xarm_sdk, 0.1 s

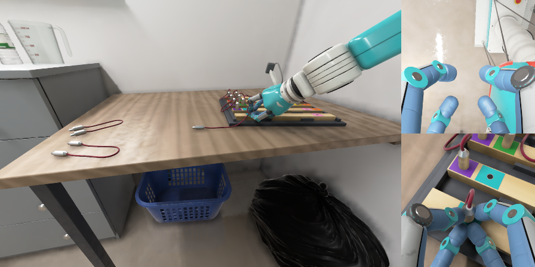R 554 -304 41, 75 16 -64, -30 -79 -54, 6, tips 0 -13 120, 16 0 122, 0 7 118, -8 0 118. L 232 280 310, -17 0 -99, 70 -71 -12, 34, tips 0 24 123, 24 0 123, 0 -24 123, -24 0 123. Base. Head -14 29. Camera 165 -23 204, 85 -22 -48, -25 -97 0
right.set_servo_cartesian([554.2, -304.1, 40.7, -140.1, -33.1, -45.0])
right.set_gripper_position(42)
right.move_thumb(0.0, -13.1, 120.2)
right.move_index(16.3, 0.0, 122.2)
right.move_middle(0.0, 6.5, 117.7)
right.move_ring(-7.7, 0.0, 118.4)
left.set_servo_cartesian([231.7, 279.9, 309.7, -173.2, 6.8, 45.5])
left.set_gripper_position(230)
left.move_thumb(0.0, 23.7, 123.2)
left.move_index(24.0, 0.0, 123.4)
left.move_middle(0.0, -23.7, 123.1)
left.move_ring(-23.6, 0.0, 123.2)
base.move(0.0, 0.0, 0.0)
head.move(-14.4, 28.5)

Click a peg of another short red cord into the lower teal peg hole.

right.set_servo_cartesian([554.9, -304.1, 43.3, -140.3, -33.1, -44.9])
right.set_gripper_position(89)
right.move_thumb(0.0, -18.1, 120.7)
right.move_index(19.8, 0.0, 121.7)
right.move_middle(0.0, 11.5, 117.7)
right.move_ring(-12.2, 0.0, 118.4)
left.set_servo_cartesian([232.3, 280.0, 309.3, -173.2, 6.9, 45.5])
left.set_gripper_position(234)
left.move_thumb(0.0, 24.2, 123.0)
left.move_index(24.0, 0.0, 123.6)
left.move_middle(0.0, -23.4, 123.4)
left.move_ring(-24.2, 0.0, 123.9)
base.move(-0.1, 0.0, 0.0)
